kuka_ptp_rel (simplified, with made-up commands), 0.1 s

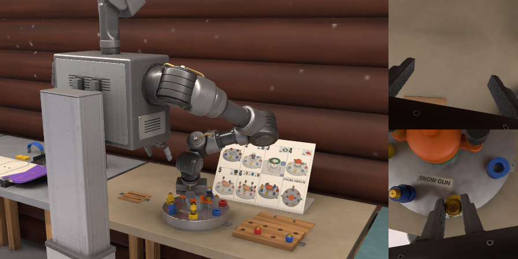R joints 65 19 -120 126 -60 -66 -24, 329 -111 100, 36 21 -91, 50 -87 0, 23. L joints 83 39 -114 109 -51 -40 -28, 548 261 174, 47 0 -88, 0 -100 0, 110. Torso joints 925. Base. Camera -961 -1136 788, 76 60 -23, 62 -79 -1

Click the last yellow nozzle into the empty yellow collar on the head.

R: PTP_REL {A1 -0.64, A2 0.56, A3 0.05, A4 -0.64, A5 2.11, A6 -0.15, A7 -2.67}
R: GRIP(12.5)
